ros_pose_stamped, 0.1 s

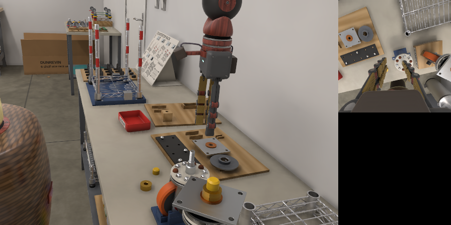R 581 -34 246, 1 1 -100, -9 -100 -1, 50. Base. Camera 337 -684 542, 20 90 -38, 98 -19 7
pose: {position: {x: 0.5814, y: -0.0343, z: 0.2459}, orientation: {x: -0.999, y: 0.045, z: -0.005, w: 0.005}}
gripper: {position: 0.0505}
base: {forward: 0.0000, left: 0.0000, turn_left: 0.000}

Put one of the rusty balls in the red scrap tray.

pose: {position: {x: 0.5554, y: -0.0647, z: 0.2336}, orientation: {x: -0.997, y: 0.076, z: 0.000, w: 0.000}}
base: {forward: 0.0001, left: 0.0000, turn_left: 0.000}
